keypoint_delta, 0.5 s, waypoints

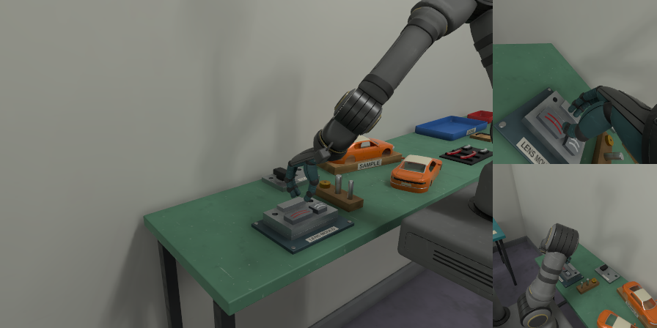R 107 330 692, -1 100 -1, -63 0 78, 20, tips 13 25 103, 19 57 105, 5 58 104. Base. Camera 413, -1 35 94, 100 2 0

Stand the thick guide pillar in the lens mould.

R551476565521499522481499479t500495501i501502501m500500500 B500500500
